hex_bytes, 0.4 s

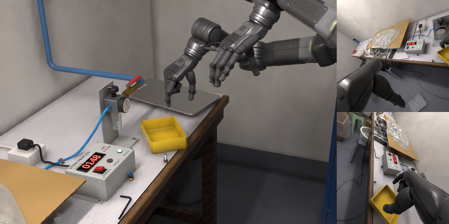R 9 607 1328, -5 100 1, -83 -3 -56, 46, tips 15 5 125, 15 88 125, 6 44 74, -10 40 66, -21 39 60. L 146 441 1097, 0 100 0, 94 0 35, 96, tips 15 12 123, 21 -106 124, 4 -106 125, -13 -107 122, -28 -104 102. Camera 1522, -2 44 90, 100 4 0

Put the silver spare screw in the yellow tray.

94DA5AB0F7D87D8724C128008B77FF8007867FE8008008008008008008008008007FF8047F8800800800000800800800800800800800800800800800800800800800
